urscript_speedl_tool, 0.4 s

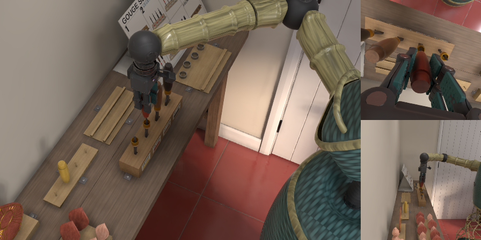R -62 1259 966, 0 100 -1, -42 -1 -91, 27. Base. Camera 1497, 3 81 58, 100 -3 0

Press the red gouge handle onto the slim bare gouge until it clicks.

speedl(in_tool([-0.001, -0.001, 0.019, 0.00, 0.00, 0.00]), a=5)
rq_move(255)
set_base([0.000, 0.000, 0.000])
